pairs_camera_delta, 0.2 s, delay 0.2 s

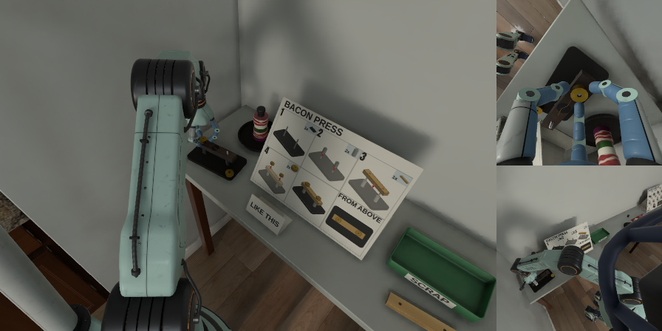R -157 -94 1046, 2 66 75, 46 -67 58, 36, tips 0 -26 146, 22 13 146, -22 13 147. Base. Camera 811, -1 -65 -76

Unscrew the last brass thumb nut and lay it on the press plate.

position x=+0 y=+0 z=+0 rotation rx=+1.0 ry=+35.9 rz=+41.5 grip=-1 thumb thumb_x=+0 thumb_y=-1 thumb_z=+0 index index_x=+0 index_y=+0 index_z=+0 middle middle_x=+0 middle_y=+0 middle_z=+0 | base forward=+0 left=+0 turn_left=+0.0
